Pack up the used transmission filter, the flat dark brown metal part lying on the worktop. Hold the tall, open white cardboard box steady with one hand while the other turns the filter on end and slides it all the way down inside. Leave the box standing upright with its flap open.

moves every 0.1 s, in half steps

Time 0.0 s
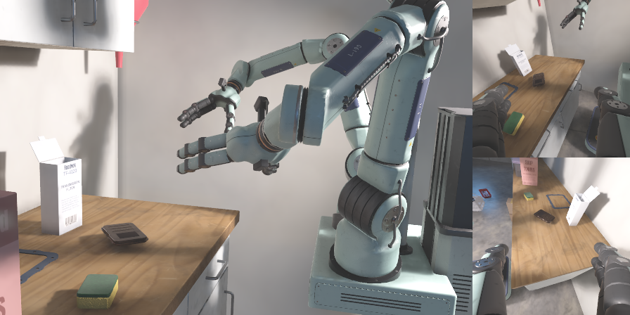C511 R474550658456562435413490549152t500408677i515590678m485590678e584484668 L498549487460544580591513539152t500592677i515409678m485409678e583478487

hold
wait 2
Le491498506
hold
hold
R498504486503500503500t500503500i500497500m500497500 L487504514500498500500t500497500i500503500m500503500
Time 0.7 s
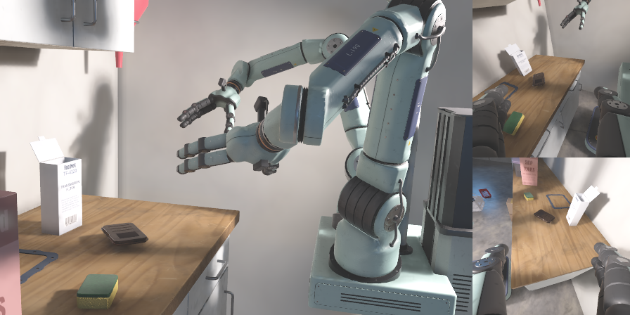C511 R474550658456562435413490549152t500408677i515590678m485590678e584484668 L498549487460545580591513539152t500592677i515409678m485409678e582478488

R498510471507500504500t500506500i500494500m500494500 L470510527499494498500t500498501i500502501m500502501
R497516459512500507500t500509500i500491500m500491500 L454516544501490498500t500495502i500504501m500504501
R495518450513498509500t500510500i500490500m500490500 L446520552501486498500t500498500i500502500m500502500
R494520439515498510500t500509500i500490500m500490500 L436522561499484496500t500499500i500501500m500501500
R494524431518498512500t500508499i500490499m500490499 L427524567499484496500t500496501i500502501m500502501
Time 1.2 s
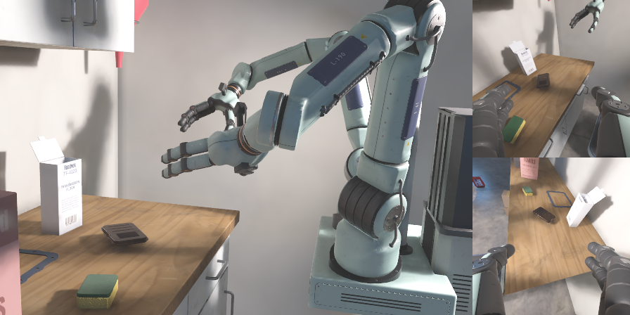C511 R473553649453565440414481547135t500420677i515578679m485578679e588482666 L488552497455545577588511545151t500587678i515414679m485414679e581478489

R493526427520500513500t500506499i500490499m500490499 L424526570499482496500t500501499i500499499m500499499
R494528425520500513500t500506500i500490500m500490500 L424528572501482496500t500499500i500501500m500501500
R495528427521498515500t500507500i500490500m500490500 L424528572501482498500t500497501i500503501m500503501
R494528425521498515500t500508500i500489500m500489500 L422528573499482498500t500501499i500500499m500500499
R492530425520498513500t500508500i500489500m500489500 L422528571499480496500i500499499m500499499
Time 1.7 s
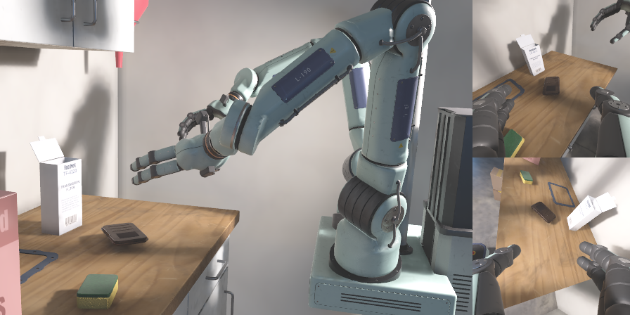C511 R471561628445568452417461540105t500433677i515560678m485560678e592480662 L465560517445547570581507558147t500585678i515416679m485416679e575478486

R492528425518500514500t500508500i500489500m500489500 L424528570499480496500
R493530427518498514500t500508500i500489500m500489500 L424530570499482498500
R491530430520498511500t500509500i500489500m500489500 L426532570499482498500
R492526440517500510500t500509500i500488500m500488500 L437528558499486498500
R494520454513500509500t500509500i500488500m500488500 L452522544499488498500
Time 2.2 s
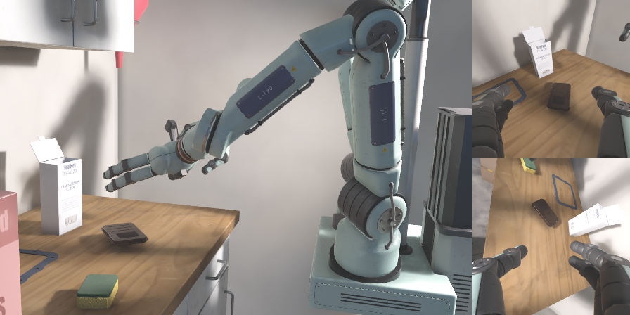C511 R469569610438569463422446532075t500446677i515543678m485543678e588479658 L446568534438549561572505569151t500588677i515414678m485414678e561482482

R498518461508500508500t500509500i500488500m500488500 L460516536499490498500
R496516464508500508500t500510500i500489500m500489500 L462514535499490498500
R495516466510500506500t500511500i500495500m500495500 L462516535500492500500
R495514466510498506500t500511500i500496500m500496500 L465516532500492500500
R495516468508498506500t500511500 L467516530500492500500
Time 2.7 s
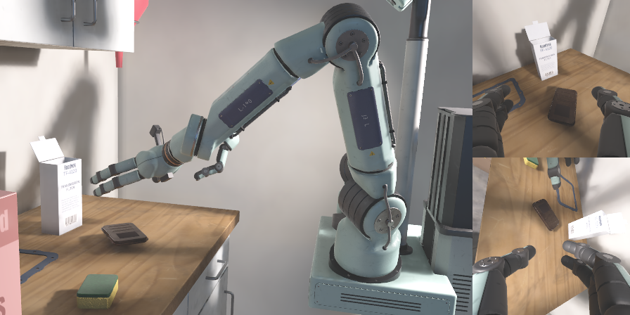C511 R468573602434568468425440527048t500460677i515530678m485530678e584478650 L437572542434550557567504574151t500588677i515414678m485414678e550485481

R496518470507500504500t500501500i500498500m500498500 L469514529499494498500
R495518468508500506500t500501500 L465518530499494498500
R494518462510500508500t500503500 L459518534501492498500
R493520460510500508500t500503500i500499500m500499500 L458522536501490498500
R493520460510500508500t500505499i500497499m500497499 L457522539499490498500
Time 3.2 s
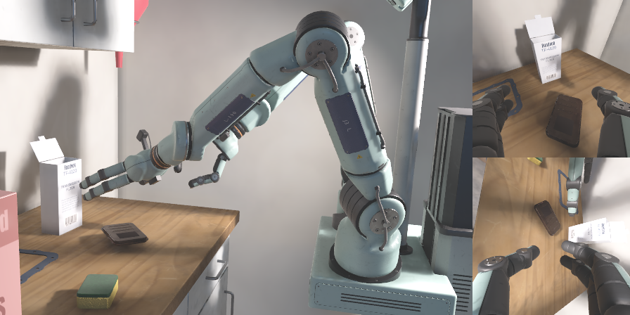C511 R466578592430566473429433521038t500468677i515528678m485528678e580476635 L426578551432551552562502579151t500588677i515414678m485414678e537489483

R493524458512500507500t500502500i500501500m500501500 L455524541500490500500e449512541
R492526455512500507500 L451524542500490500500e447516543
R491526451513498509500 L447528543499490498500e445518550
R491530444513498511500 L439532552499490498500e439520566
R490536441516500512500 L433540558499488498500e436524584
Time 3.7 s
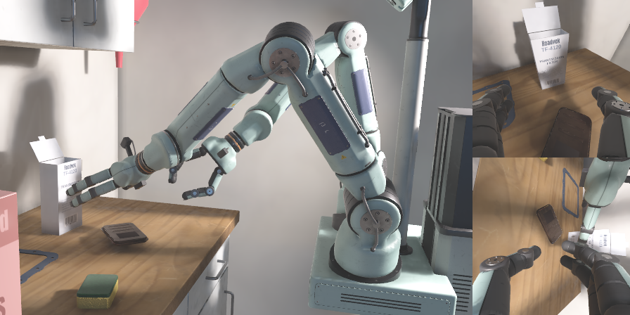C511 R464584580425563479434426512036t500470677i515528678m485528678e577478613 L413585563429552547555501583151t500588677i515414678m485414678e523494495

R489538435518500512500 L426550557499488498500e434532594
R489538435518498512500e497538381 L425554553499490498500
R488534441515498510500e500540392 L428554548500492500500
R490532447513500511500e504544401 L433554543
R491526451513500509500e509544411 L437546536
